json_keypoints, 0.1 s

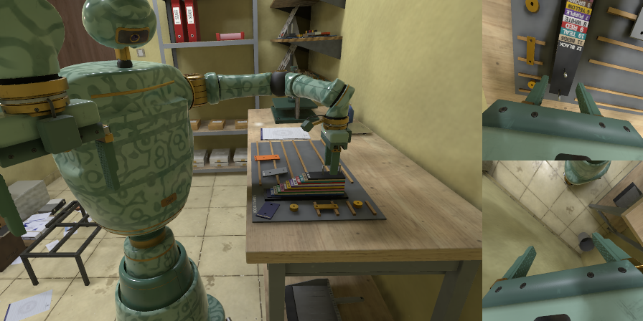R 386 -334 283, 0 0 -100, 0 100 0, 110. L 534 309 106, 0 0 -100, -53 85 0, 54. Base. Camera 753 -461 463, -53 75 -40, 82 56 -5
{"right": {"points": [386.3, -334.0, 403.1, 386.1, -399.0, 283.1, 386.2, -269.0, 283.0]}, "left": {"points": [534.2, 308.4, 225.9, 513.9, 339.9, 106.0, 553.4, 277.3, 105.7]}, "base": [0.0, 0.0, 0.000]}

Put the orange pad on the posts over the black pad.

{"right": {"points": [386.0, -334.0, 403.1, 385.8, -399.0, 283.2, 385.9, -269.0, 283.1]}, "left": {"points": [512.3, 320.3, 249.8, 491.8, 351.9, 130.0, 531.6, 289.5, 129.6]}}
